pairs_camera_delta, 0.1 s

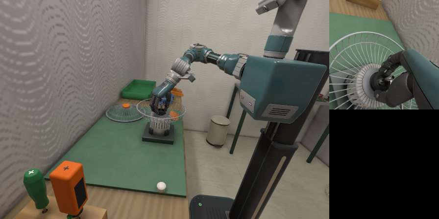R -18 3 743, -9 91 41, -80 18 -57, 35, tips 14 21 124, 24 71 126, 6 71 125, -10 43 56, -22 42 50. Base. Camera 464, 8 -91 -42

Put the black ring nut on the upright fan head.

position x=+0 y=+2 z=+0 rotation rx=-2.2 ry=+23.1 rz=+10.5 grip=-15 thumb thumb_x=+2 thumb_y=+11 thumb_z=-2 index index_x=-1 index_y=-7 index_z=-1 middle middle_x=+0 middle_y=-3 middle_z=-1 ring ring_x=+0 ring_y=+0 ring_z=+0 little little_x=+0 little_y=+0 little_z=+0 | base forward=+0 left=+0 turn_left=+0.0
